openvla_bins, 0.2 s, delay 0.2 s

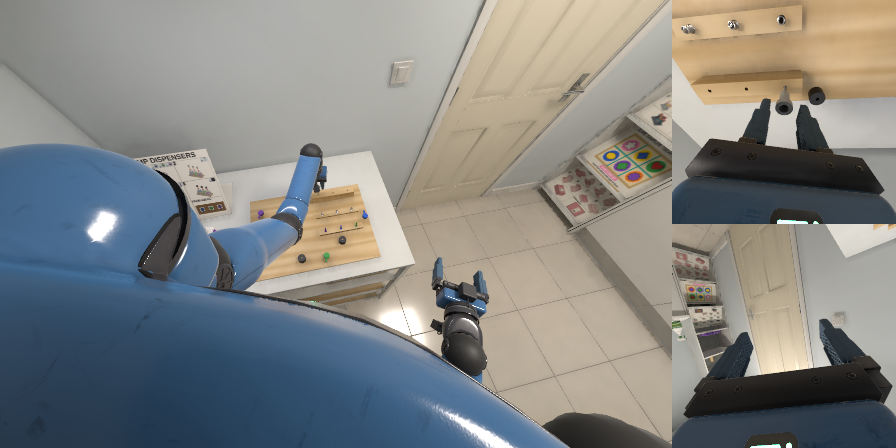R 331 125 608, 35 -60 72, -93 -32 18, 94. L -83 -171 995, 1 32 95, -100 -5 3, 38. Base. Camera 908, 0 -48 -88

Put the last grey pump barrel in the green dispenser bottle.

128 128 128 128 128 128 255 128 128 129 128 128 128 103 128 128 128
